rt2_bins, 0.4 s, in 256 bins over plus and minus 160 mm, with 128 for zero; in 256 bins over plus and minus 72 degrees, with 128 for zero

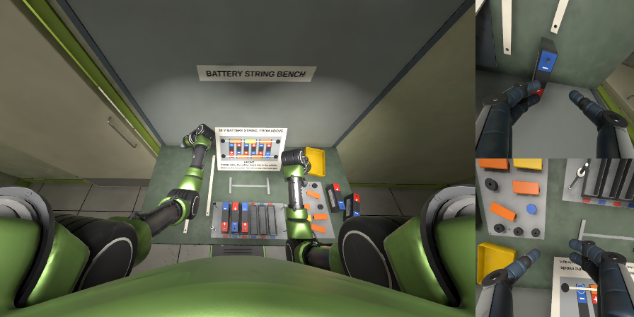R 434 -294 1052, 0 0 -100, -17 99 0, 44, tips 0 -31 145, 12 30 147, -12 30 147. L 640 275 1033, 31 23 -92, -24 96 16, 44, tips 0 31 145, 12 -30 147, -12 -30 147. Base. Head 0 60. Camera 102 -1 1834, 50 0 -87, 0 -100 0

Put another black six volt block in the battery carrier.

0 128 128 128 128 128 128 166 128 128 128 128 128 128 128 128 128 147 122 104 128 127 118 167 128 128 128 128 128 128 128 128 128 128 128 128 128 128
